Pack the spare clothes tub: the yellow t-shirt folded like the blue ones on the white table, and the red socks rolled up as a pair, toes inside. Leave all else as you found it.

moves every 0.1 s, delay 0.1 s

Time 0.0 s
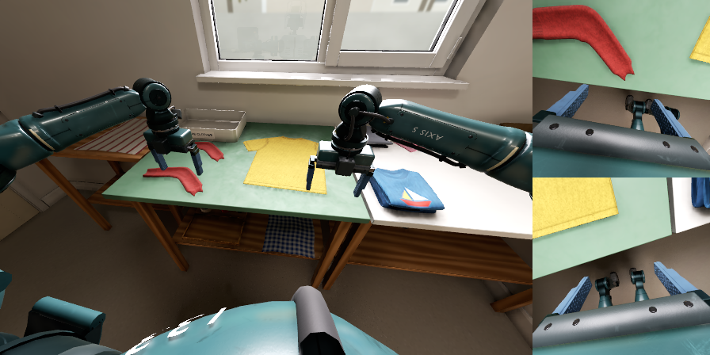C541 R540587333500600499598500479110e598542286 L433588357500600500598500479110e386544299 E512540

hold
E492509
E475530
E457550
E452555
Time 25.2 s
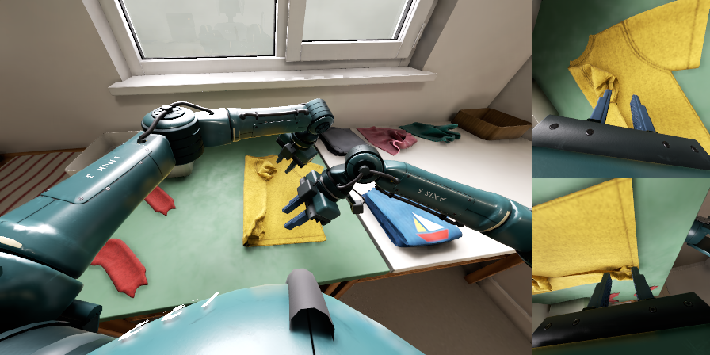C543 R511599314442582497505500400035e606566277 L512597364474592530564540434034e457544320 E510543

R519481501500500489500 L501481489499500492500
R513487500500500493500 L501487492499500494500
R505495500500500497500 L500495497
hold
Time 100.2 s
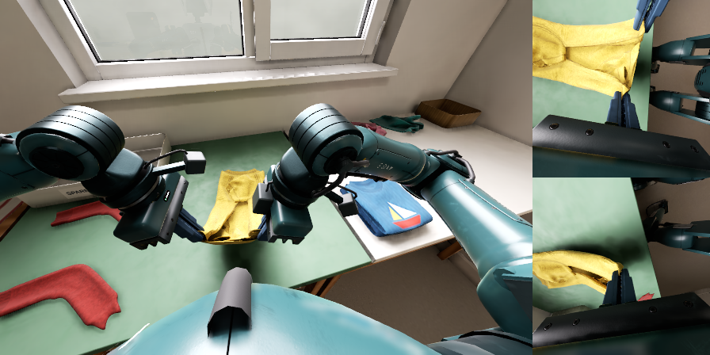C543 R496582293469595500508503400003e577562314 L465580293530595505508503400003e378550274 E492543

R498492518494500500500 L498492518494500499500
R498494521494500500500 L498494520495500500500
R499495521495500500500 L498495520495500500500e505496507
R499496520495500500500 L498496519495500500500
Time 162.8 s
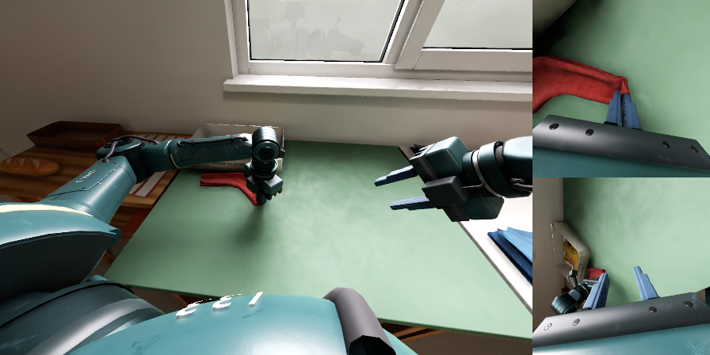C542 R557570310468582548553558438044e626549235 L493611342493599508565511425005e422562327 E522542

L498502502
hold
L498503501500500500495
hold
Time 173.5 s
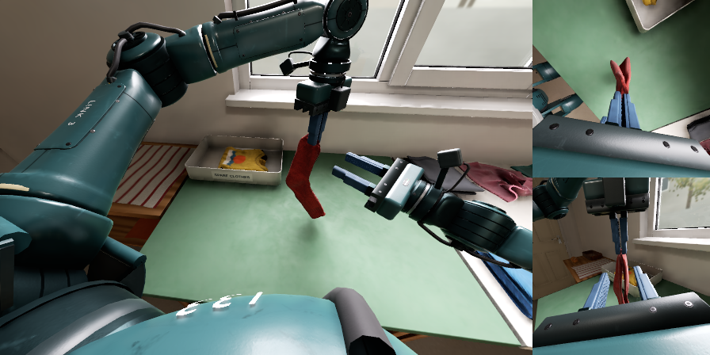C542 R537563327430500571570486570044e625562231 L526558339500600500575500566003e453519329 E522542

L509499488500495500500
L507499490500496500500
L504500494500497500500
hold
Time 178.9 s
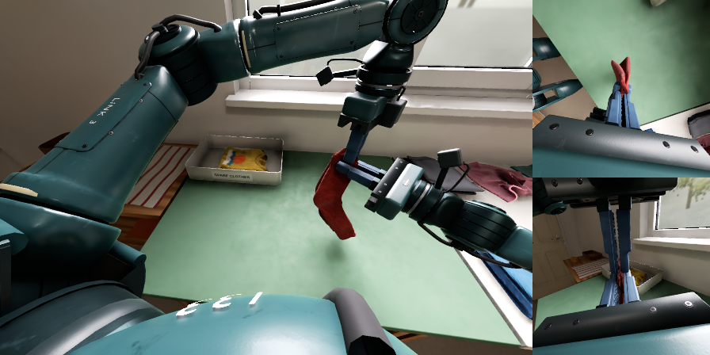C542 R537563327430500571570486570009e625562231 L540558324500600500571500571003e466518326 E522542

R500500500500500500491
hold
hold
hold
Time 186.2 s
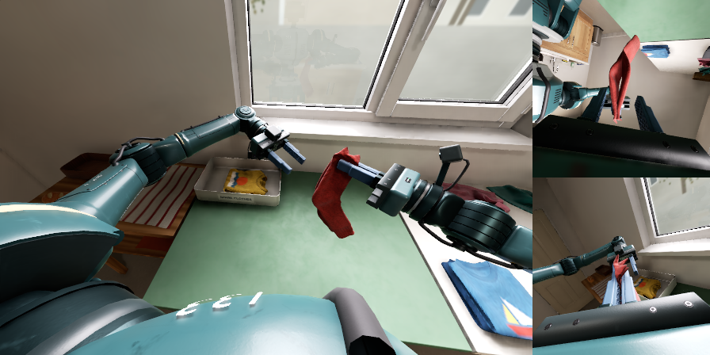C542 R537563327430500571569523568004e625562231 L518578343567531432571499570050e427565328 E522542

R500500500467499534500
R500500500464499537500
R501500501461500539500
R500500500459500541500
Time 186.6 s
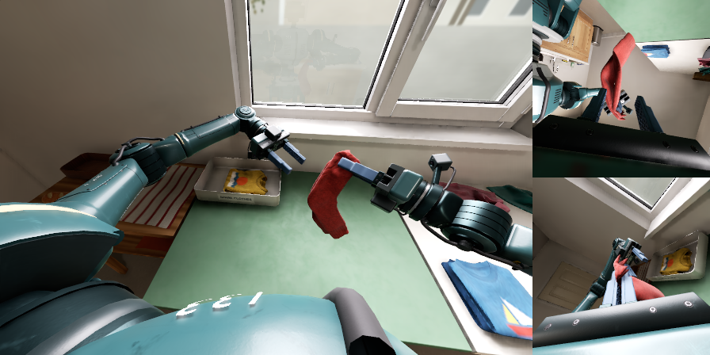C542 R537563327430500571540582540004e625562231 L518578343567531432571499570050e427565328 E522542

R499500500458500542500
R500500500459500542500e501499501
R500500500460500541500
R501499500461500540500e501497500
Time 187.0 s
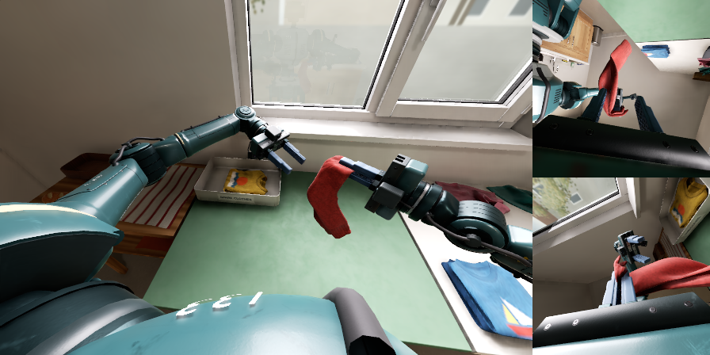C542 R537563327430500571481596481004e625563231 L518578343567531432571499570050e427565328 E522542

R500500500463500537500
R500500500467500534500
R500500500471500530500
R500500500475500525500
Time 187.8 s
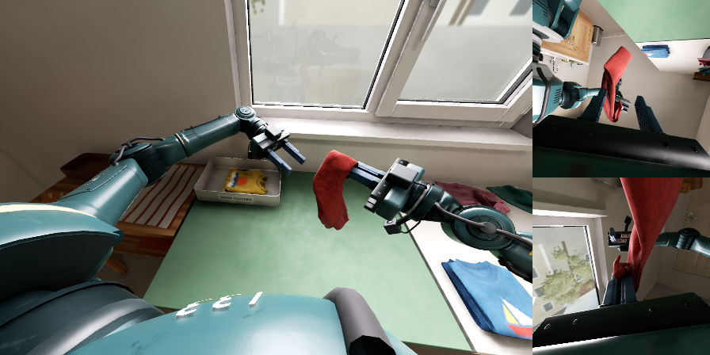C542 R537563327430500571430516431004e625562231 L518578343567531432571499570050e427565328 E522542

hold
hold
hold
hold
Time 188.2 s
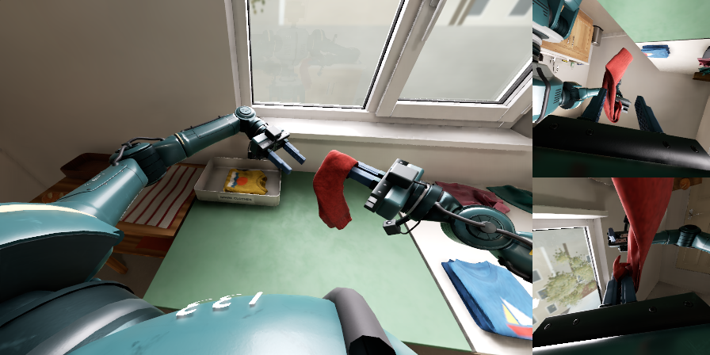C542 R537563327430500571430514430004e625562231 L518578343567531432571499570050e427565328 E522542

hold
hold
hold
hold
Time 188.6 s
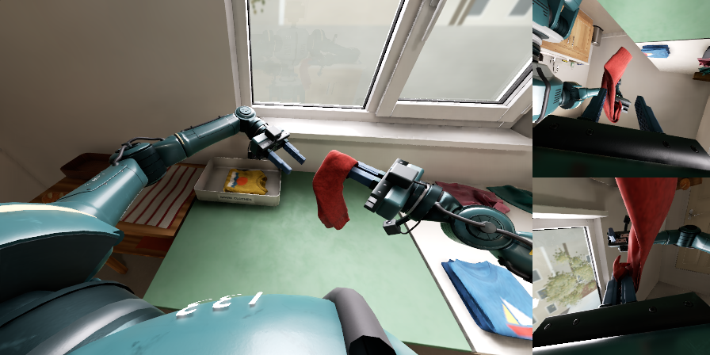C542 R537563327430500571430514430004e625562231 L518578343567531432571499570050e427565328 E522542

L499504499499498499500
L499508497498495497503
R500500500499500500500 L498511495497494496500
L498511494497494495503
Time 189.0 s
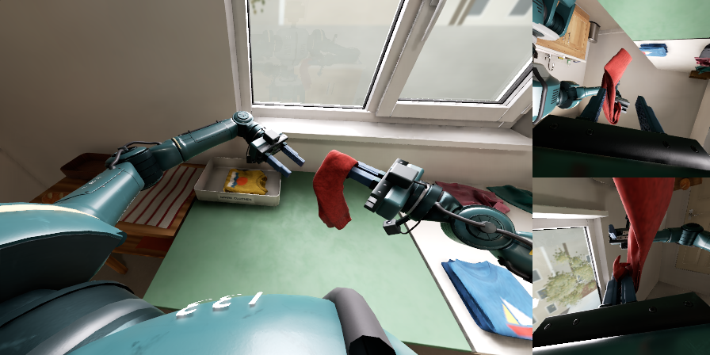C542 R537563327430500571430514430004e625562231 L518580342571528435568499574053e425567327 E522542

L499512493496493495500
L499513492496492495503
L498514492496491494500e483522483
L498515491496491494503e485526480
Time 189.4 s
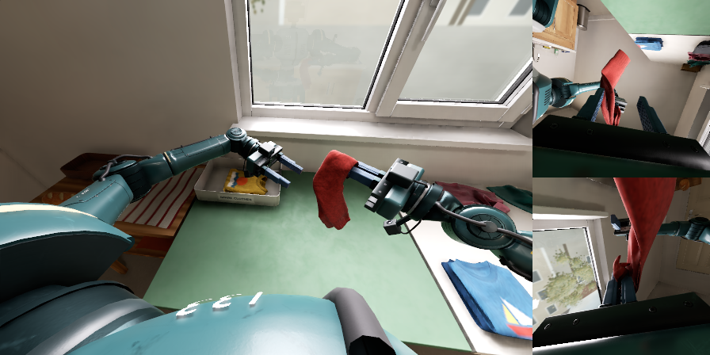C542 R537563327430500571430514430004e625561231 L517586339579519442559498581059e418572322 E522542

L498515490495490494500e484522479
L497514489495490493503e483520478
L497513488495490493500e484523475
L498513487495489493503e486525472
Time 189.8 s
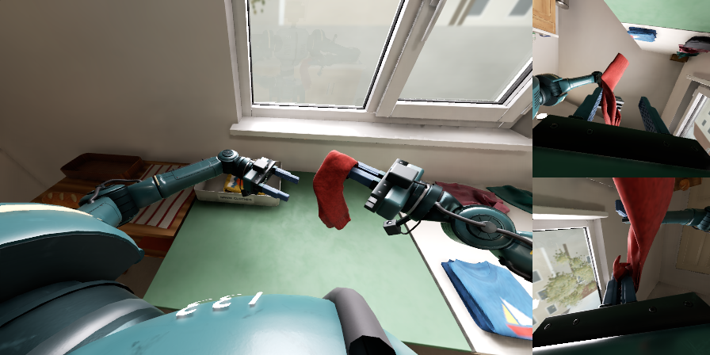C542 R537563327430500571430514430004e625561231 L516593334589505455545500589065e409585310 E522542

L500512487497487492500e487525468
L502511486498485491503e489526464
L505511484499485491500e493528461
L507510484499485491500e499529459
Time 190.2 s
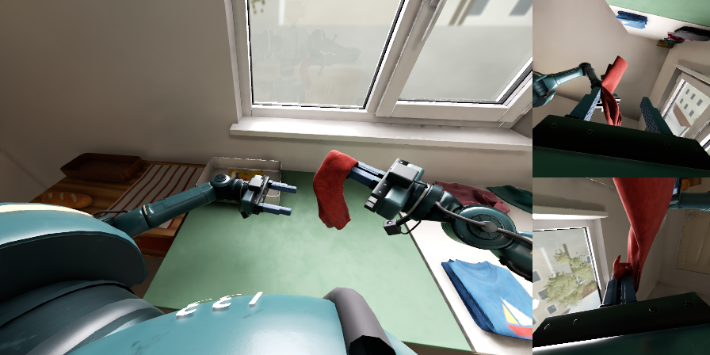C542 R537563327430500571430514430004e625561231 L517597329596493473527499596071e405593299 E522542

L509509484499485492500e505530457
L511508483499486492504e510529456
L512508483499487493500e513525458
L513507485499488493500e514520461
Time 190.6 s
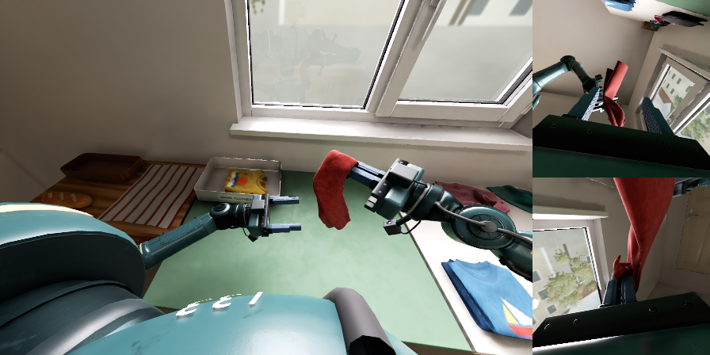C542 R537563327430500571430514430004e625561231 L521601322598481494505498600075e407606281 E522542

L512505486499489494500e515517464
L511504486499490495503e516515465
L510503488500491495500e516512468
L509503490500492496500
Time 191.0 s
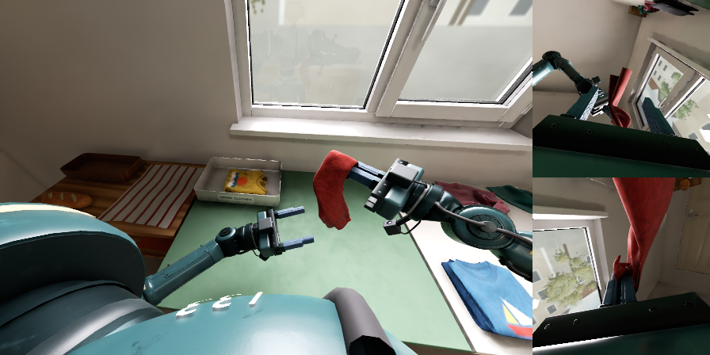C542 R537563327430500571430514430004e625561231 L526603316595472511489500599078e413614265 E522542

L505502494
L501500498500499499500
L500500500
hold
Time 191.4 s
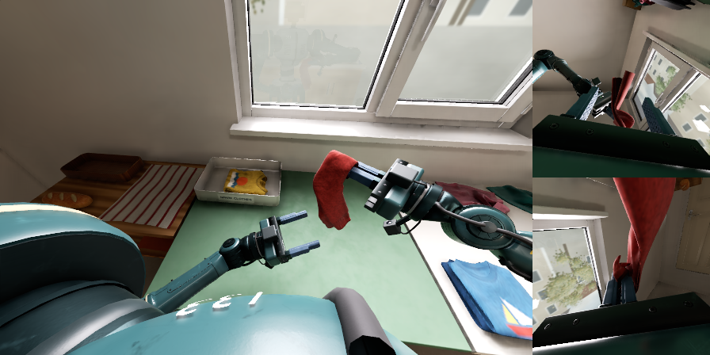C542 R537563327430500571430514430004e625561231 L527603314594469516483500599078e417616257 E522542

R500500500
hold
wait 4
L509497501
L519493503
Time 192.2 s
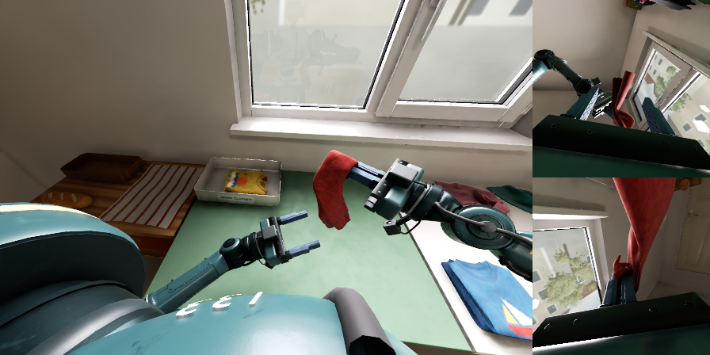C542 R537563327430500571430514430004e625561231 L528603314594469516483500599078e417616257 E522542

L523492504
L522492503500500500497
L520493503500500500497
L518493503
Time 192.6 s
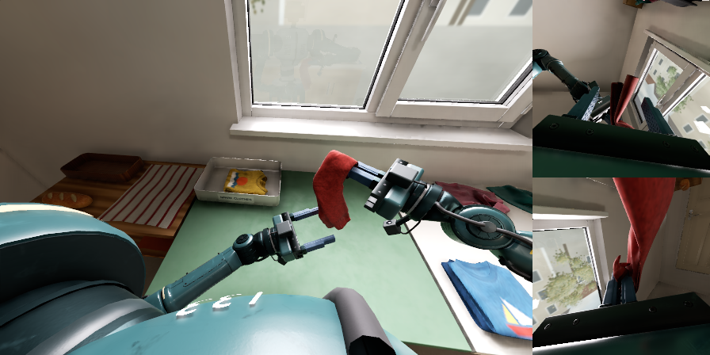C542 R537563327430500571430514430004e625561231 L537600315594469516483500599075e423618262 E522542

L516494503
L514495502
L511496502
L508497501500500500497
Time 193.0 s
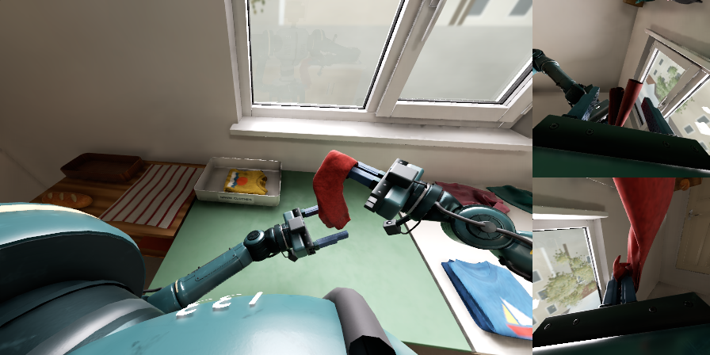C542 R537563327430500571430514430004e625561231 L545597316594469516483500599075e429619267 E522542

hold
L501500500
hold
hold
L501500500499500500497
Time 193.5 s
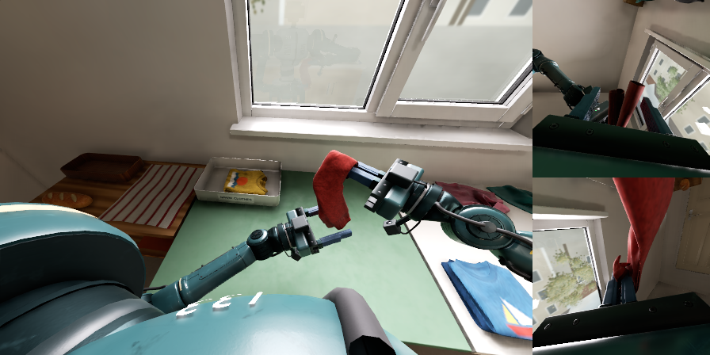C542 R537563327430500571430514430004e625561231 L546597317594469516483500599072e430619268 E522542

L501500500500500500496
L500499500500500500497
hold
hold
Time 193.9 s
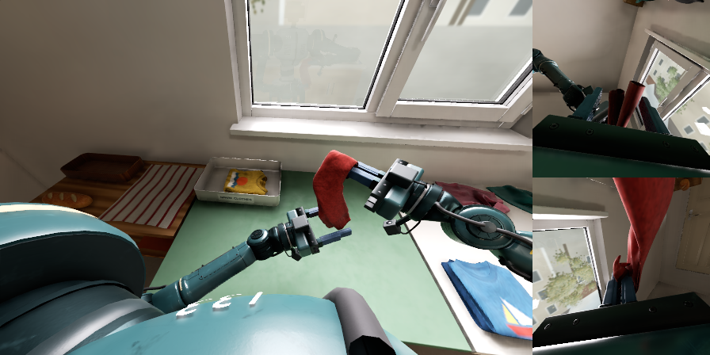C542 R537563327430500571430514430004e625561231 L546597317594469516483500599066e430619268 E522542

hold
L500500500500500500497
hold
L500500500500500500497
hold
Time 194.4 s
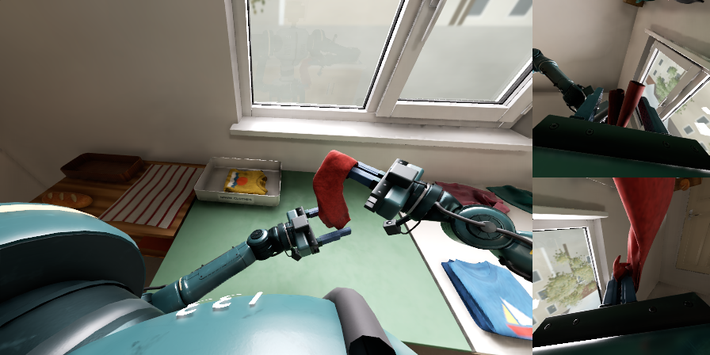C542 R537563327430500571430514430004e625561231 L546597317594469516483501599060e430619268 E522542

L500500500500500500497
hold
L500500500500500500497
hold
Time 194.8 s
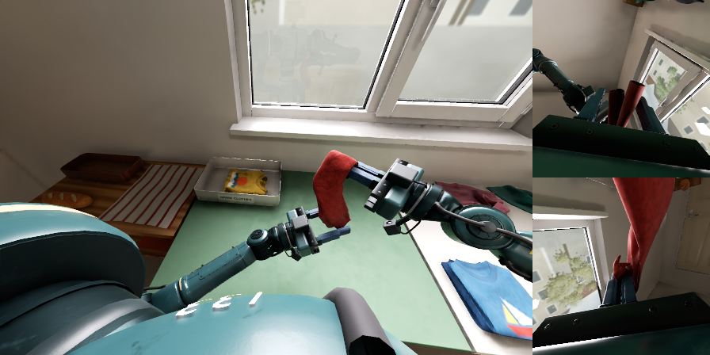C542 R537563327430500571430514430004e625561231 L546597317594469516483501599057e430619268 E522542

L500500500500500500497
hold
L500500500500500500497
hold
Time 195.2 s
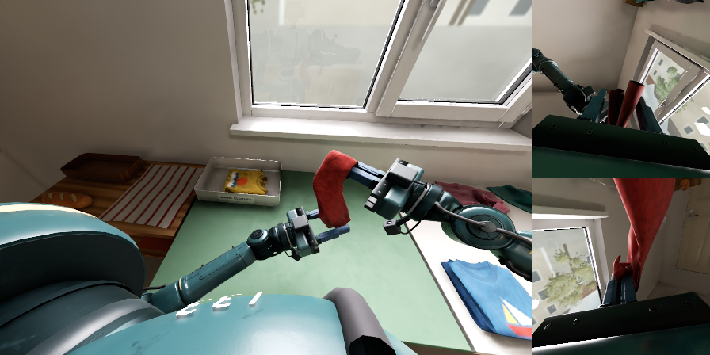C542 R537563327430500571430514430004e625561231 L546597317594469516483501599051e430619268 E522542

L500500500500500500497
hold
L500500500500500500497
hold
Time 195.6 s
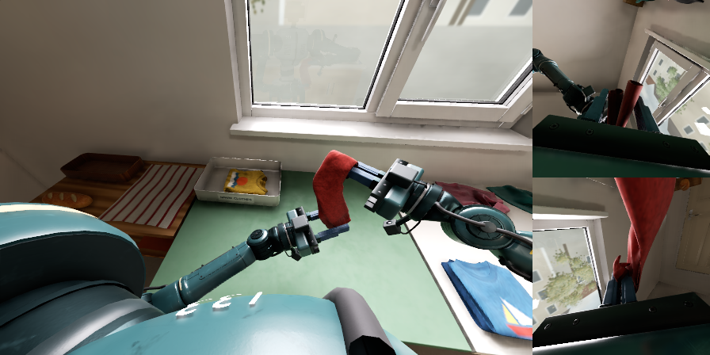C542 R537563327430500571430514430004e625561231 L546597317594469516483501599042e430619268 E522542

L500500500500500500497
hold
L500500500500500500497
hold
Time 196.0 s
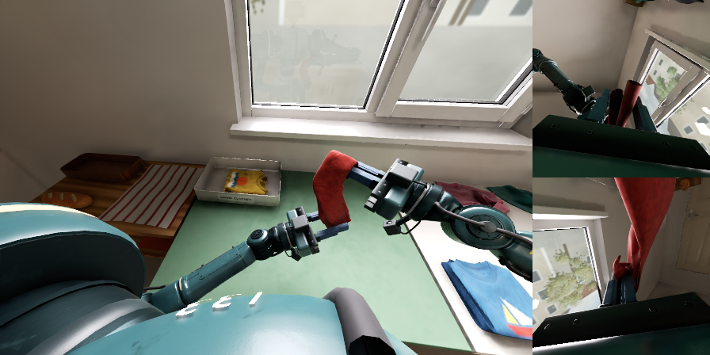C542 R537563327430500571430514430004e625561231 L546597317594469516483501599039e430619268 E522542

L500500500500500500497
hold
hold
hold
L500500500500500500497
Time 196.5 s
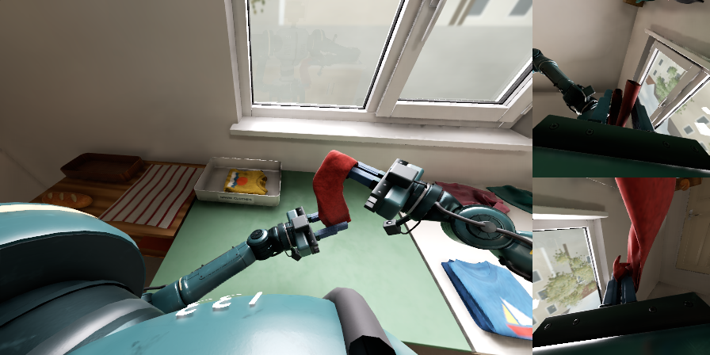C542 R537563327430500571430514430004e625561231 L546597317594469516483501599033e430619268 E522542

L500500500500500500496
L500500500500500500497
hold
L500500500500500500497
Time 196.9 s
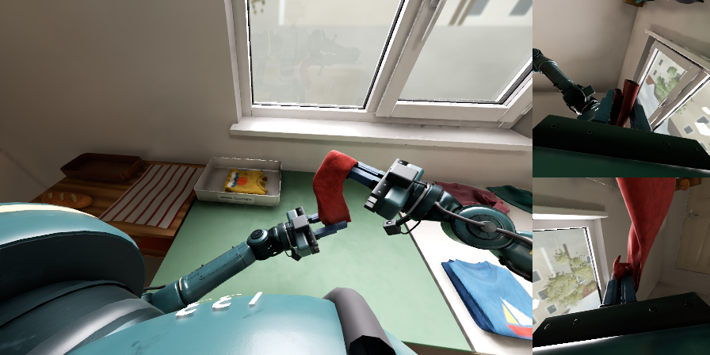C542 R537563327430500571430514430004e625561231 L546597317594469516483501599027e430619268 E522542

hold
L500500500500500500497
hold
L500500500500500500497
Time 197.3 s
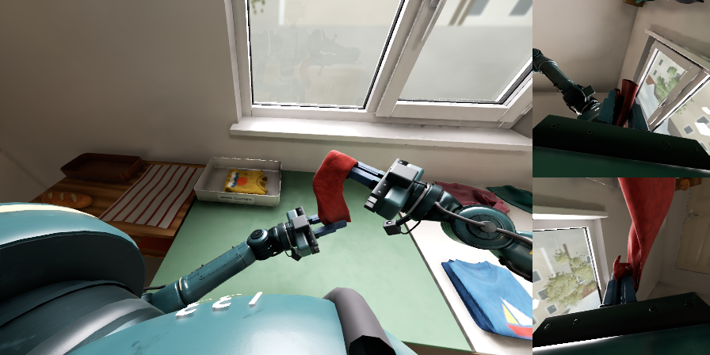C542 R537563327430500571430514430004e625561231 L546597317594469516483501599021e430619268 E522542

hold
hold
hold
L500500500500500500497
L500500500500500500496
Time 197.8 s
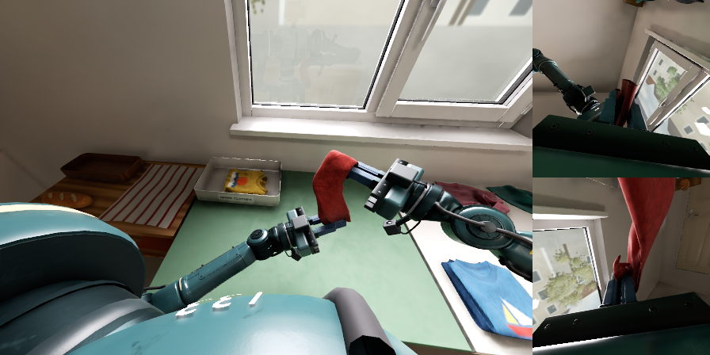C542 R537563327430500571430514430004e625561231 L546597317594469516483501599015e430619268 E522542

L500500500500500500497
hold
L500500500500500500497
hold
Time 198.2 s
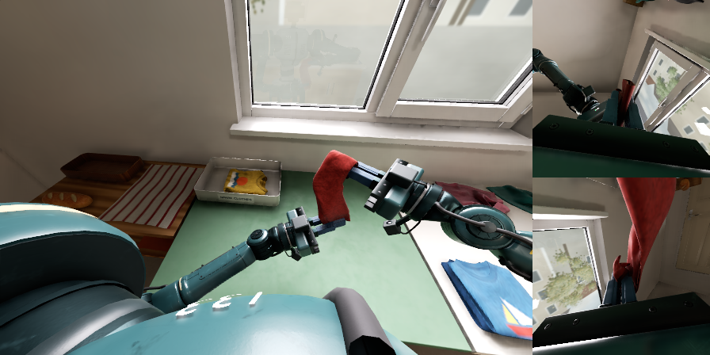C542 R537563327430500571430514430004e625561231 L546597317594469516483501599012e430619268 E522542

L500500500500500500497
hold
hold
hold
hold
L500500500500500500508
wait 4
L499500500500503501500
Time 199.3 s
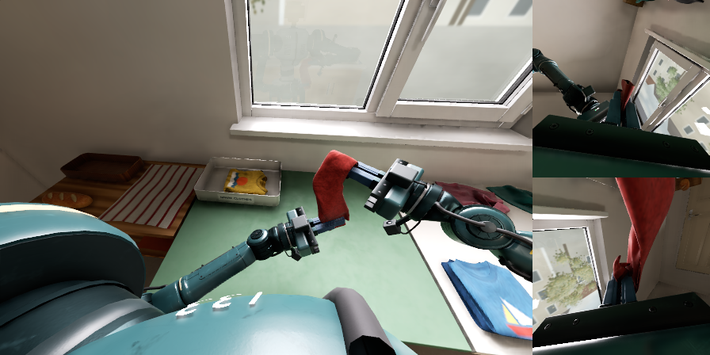C542 R537563327430500571430514430004e625561231 L546597317594469516483501599005e430619268 E522542

L498501501500506503500
L497501502501508505500
L496501501501509505500
L496500500500511506500
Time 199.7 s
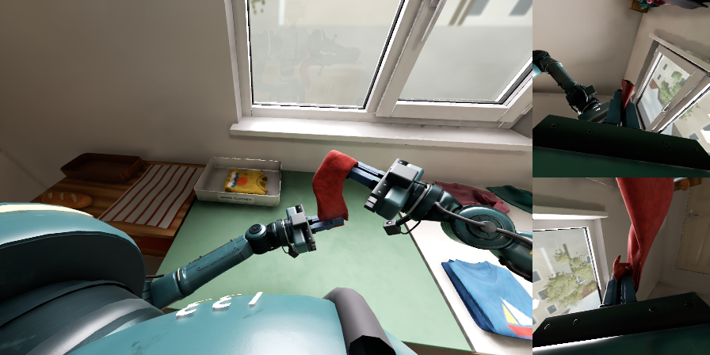C542 R537563327430500571430514430004e625561231 L545597317596473509490500600005e427617275 E522542

L496500501500512506500
L496501502501512507500
L496501501501513507500
L495501501500514508500e493479532
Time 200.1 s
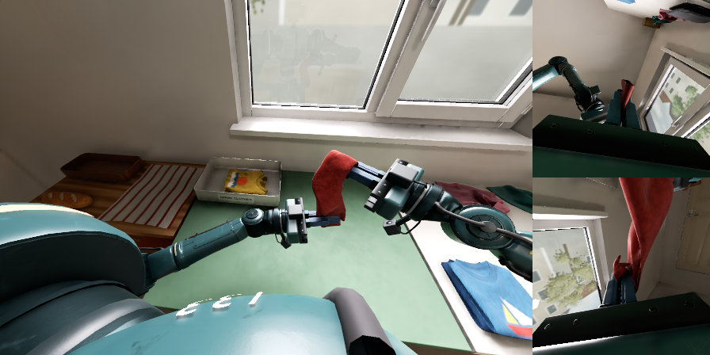C542 R537563327430500571430514430004e625561231 L543597317598482492508499600005e422610288 E522542

L495501501500514508500e496478531
L495501501502513508500
L495501501503513508500
L495501501503513508500
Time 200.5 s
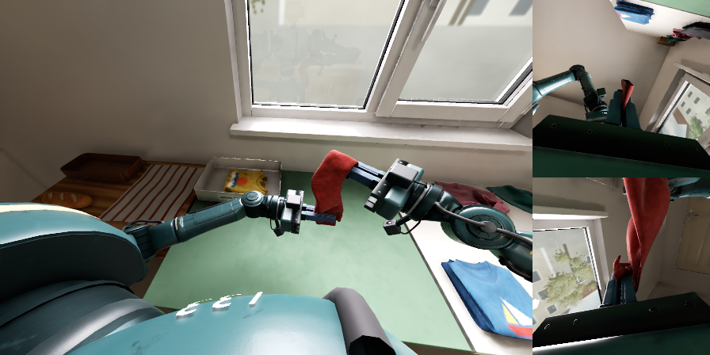C542 R537563327430500571430514430004e625561231 L541598318596494472528499596005e420601301 E522542

L495501502503513507500
L496501501504512507500
L497501500504512506500
L497501501503511506500
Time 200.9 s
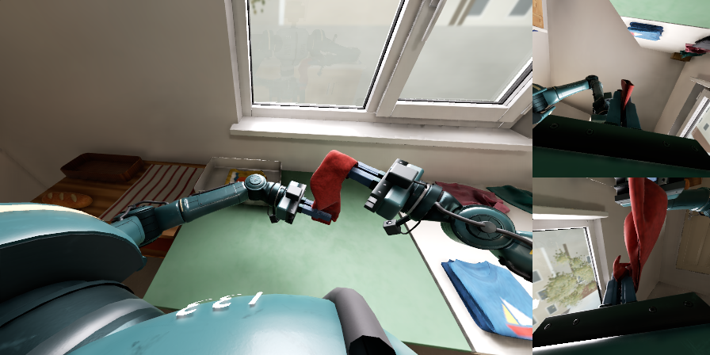C542 R537563327430500571430514430004e625561231 L539598318589506455546499589005e423595309 E522542

L497501501502509505500
L498501501502508505500
L498501500502507504500
hold
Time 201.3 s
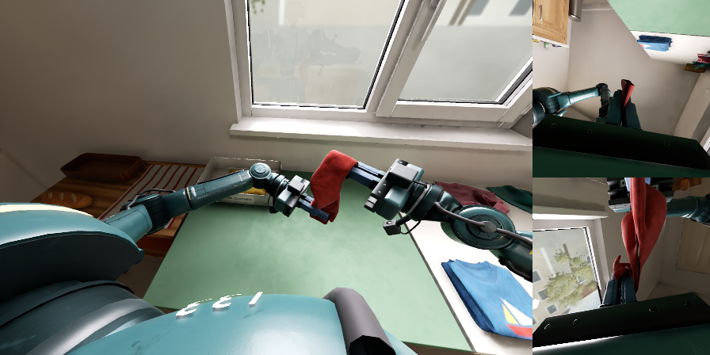C542 R537563327430500571430514430004e625561231 L538599318581515443558500581005e427591315 E522542

hold
L500500500500500500500
hold
hold
R500500500498500503500
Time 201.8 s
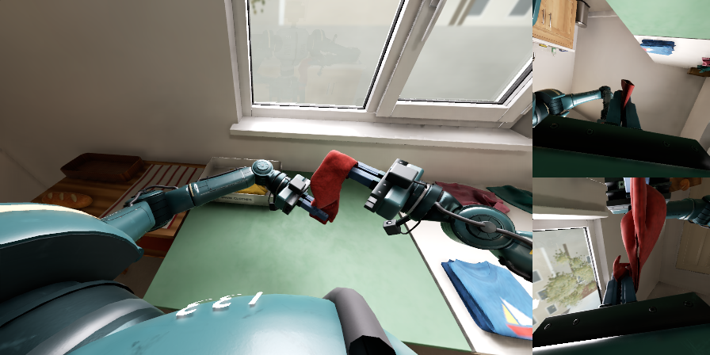C542 R537563327430500571430514430004e625561231 L538599318578517440561500579005e428590316 E522542

R500501500493500508500
R500503500486500515500
R500504500478500522500
R500505500471500529500
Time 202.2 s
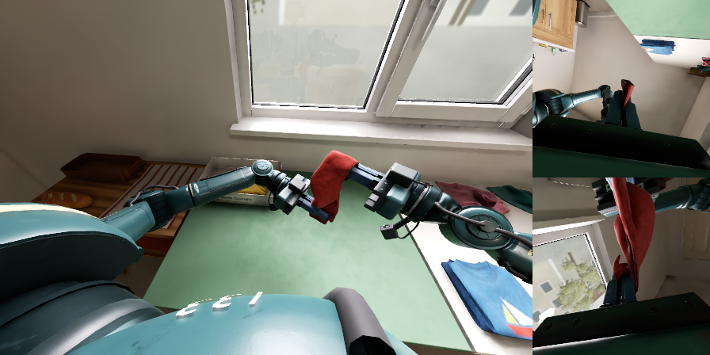C542 R537564327430500571429492430004e625563231 L538599318578517440561500580005e428590316 E522542

R500506501466500534500
R500507501463500539500
R500507500460500542500
R500507500458500543500
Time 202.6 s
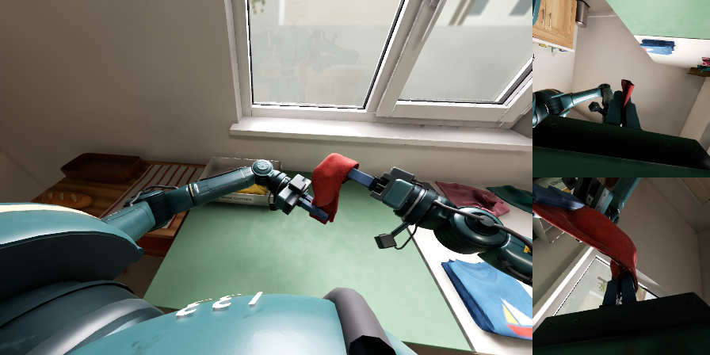C542 R537567327430499571452426453004e624565231 L538599318578517440561500580005e428590316 E522542

R500507500458500543500
R500508500460501541500
R500507500463501538500
R500505500468500533500
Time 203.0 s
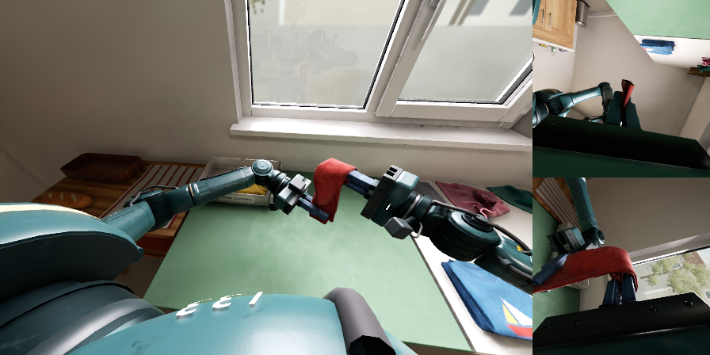C542 R537570327431500572510401509004e624568230 L538599318578517440561500580005e428590316 E522542

R501505500474500527500
R500503500481500520500
R500502500489500512500
R500501500495500505500
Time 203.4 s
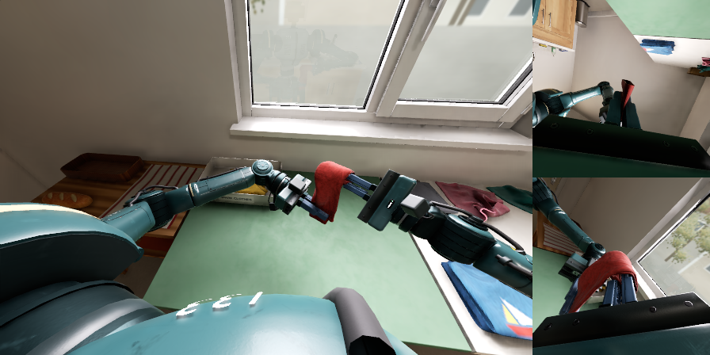C542 R537571327431500572544421543004e623569230 L538599318578517440561500580005e428590316 E522542

hold
hold
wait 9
R500500500500500501500
R500501500497500504500
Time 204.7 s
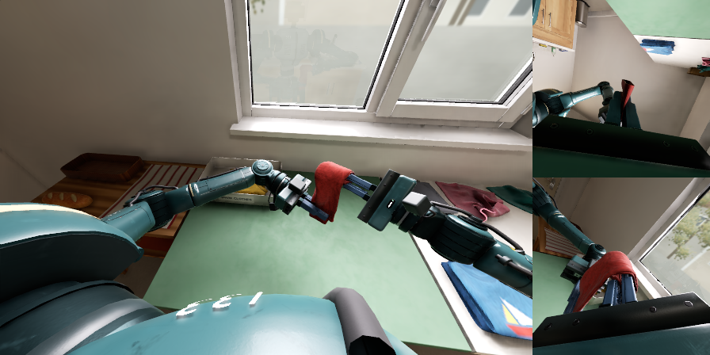C542 R537572327431500572545422544004e623569230 L538599318578517440561500580005e428590316 E522542

R500503500490501511500
R500505500481501520500
R500506500474500528500
R500507500468500535500
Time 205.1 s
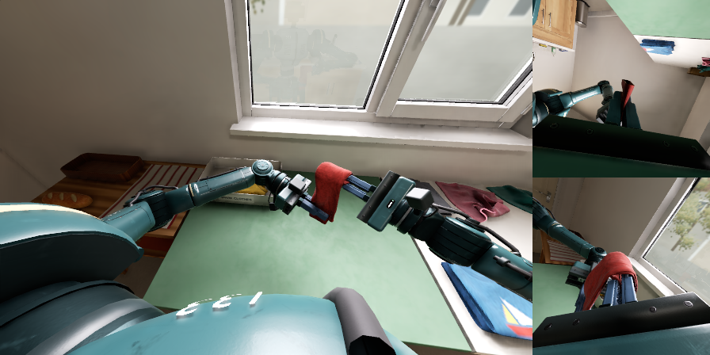C542 R537573327432500573557438554004e623571229 L538599318578517440561500580005e428590316 E522542

R500507500463501539500
R500506500462501541500
R499506500464501540500
R500507500467501537500
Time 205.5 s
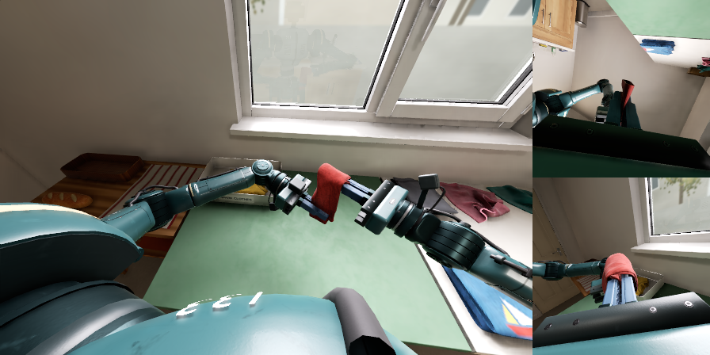C542 R537576327432500574573510567004e622574228 L538599318578517440561500580005e428590316 E522542

R500506500472500531500
R500505499480500523500
R500503500488500513500
R500501500495500505500
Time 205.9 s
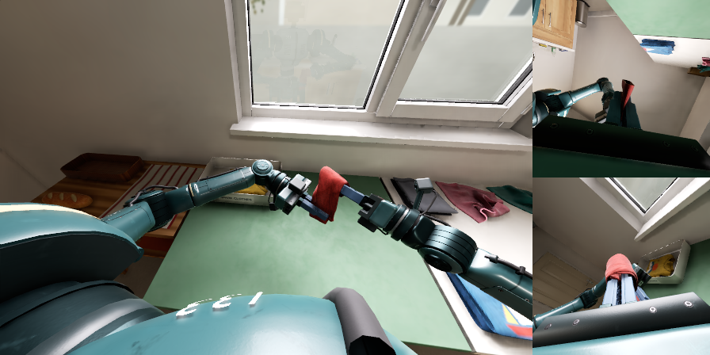C542 R537579327433500574554568549004e621576228 L538599318578517440561500580005e428590316 E522542

R500500500
hold
hold
hold
R500501500497500503500
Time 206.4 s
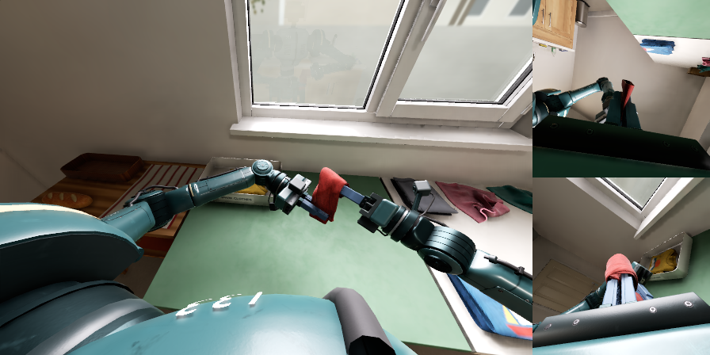C542 R537579327433500574553570548004e621576228 L538599318578517440561500580005e428590316 E522542

R499503500491500511500
R499505500483501520500
R500506500475501528500
R500507500469501535500
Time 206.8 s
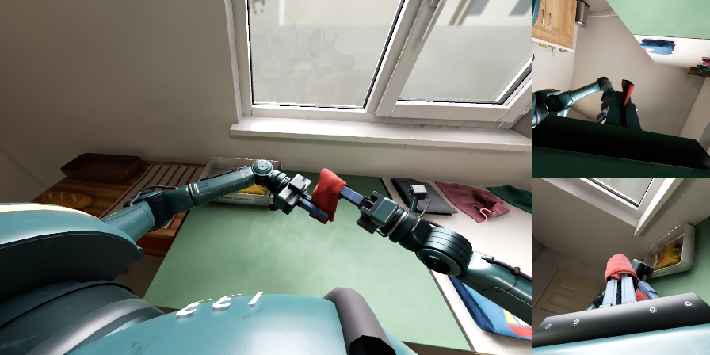C542 R537580327433500574541583537004e620578227 L538599318578517440561500580005e428590316 E522542

R500508500465501539500
R500508500464501541500
R500508500465501541500
R500507500468501537500
